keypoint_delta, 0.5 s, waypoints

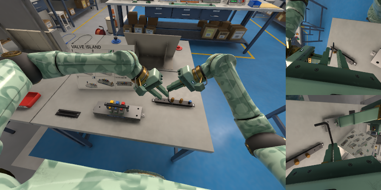R 131 384 346, -70 71 10, -70 -71 10, 4. L 86 362 286, 70 70 -11, -70 71 10, 24. Base. Camera 601, 0 78 62, 100 0 0

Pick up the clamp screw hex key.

R500500500496497500503503499 L529527494 B500500500
